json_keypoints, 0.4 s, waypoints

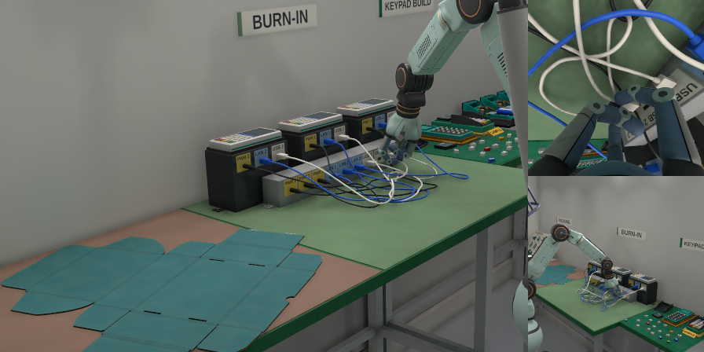R 495 -194 829, 27 -8 -96, 96 -2 27, 14, tips 0 28 101, 8 2 129, -8 2 129. Base. Camera -580 1333 1338, 69 -67 -27, -70 -71 -6
{"arm": {"points": [463.0, -183.8, 944.2, 479.0, -193.2, 824.5, 511.4, -194.0, 833.6], "thumb": [0.0, 27.8, 100.6], "index": [8.2, 1.9, 129.2], "middle": [-8.2, 1.9, 129.2]}, "base": [0.0, 0.0, 0.000]}

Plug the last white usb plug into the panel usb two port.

{"arm": {"points": [484.2, -183.3, 943.7, 502.1, -192.9, 825.0, 522.1, -192.9, 829.8], "thumb": [0.0, 27.7, 100.7], "index": [-0.9, 1.0, 123.2], "middle": [0.3, 0.7, 123.4]}, "base": [0.1, 0.6, 0.000]}
